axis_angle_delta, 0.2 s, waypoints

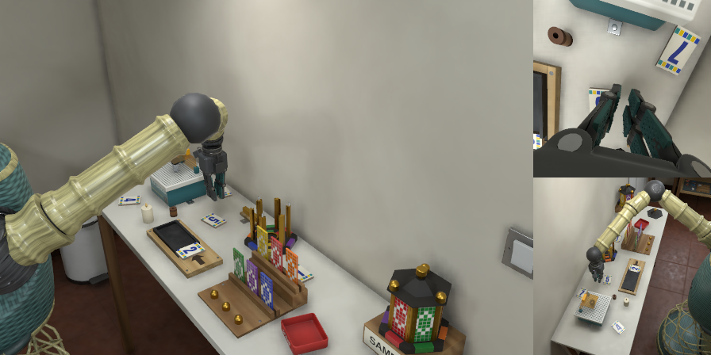R 756 73 876, -1 -1 -100, 100 -2 -1, 16. Base. Camera 16 -1364 1789, 49 74 -47, 83 -56 -2

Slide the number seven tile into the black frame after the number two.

position: 5.4 5.4 -1.5; rotation: 0.23 -0.58 -0.79 1.1
base: -0.1 0.0 0.0
